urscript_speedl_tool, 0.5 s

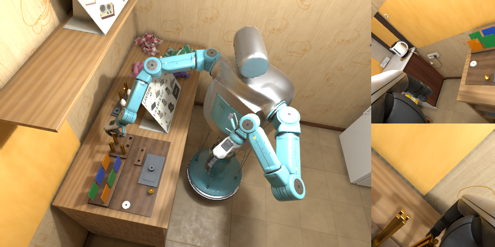R -334 1150 711, 0 100 0, -98 0 19, 4, tips 15 33 125, 16 60 126, 7 43 74. L 193 884 444, 0 100 0, 77 0 64, 96, tips 15 12 123, 21 -106 124, 4 -106 125. Base. Camera 1271, 5 82 58, 100 -7 0

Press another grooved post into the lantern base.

speedl(in_tool([-0.002, -0.001, -0.028, 0.00, 0.00, 0.00]), a=5) # right
rq_move(255) # right
set_thumb([0.002, 0.016, -0.007]) # right
set_index([0.001, -0.014, -0.006]) # right
set_middle([0.000, 0.000, -0.010]) # right
speedl(in_tool([0.000, 0.000, 0.000, 0.00, 0.00, 0.00]), a=5) # left
rq_move(0) # left
set_thumb([0.000, 0.000, 0.000]) # left
set_index([0.000, 0.000, 0.000]) # left
set_middle([0.000, 0.000, 0.000]) # left
set_base([0.000, 0.000, 0.000])
